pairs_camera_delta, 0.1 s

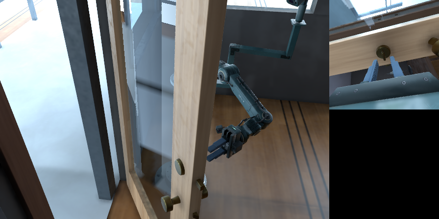R 157 151 1030, -79 38 -48, 0 78 62, 34. Camera 1819, 0 -79 -62

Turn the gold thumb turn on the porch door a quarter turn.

position x=+0 y=+0 z=+0 rotation rx=+0.1 ry=-0.2 rz=+0.0
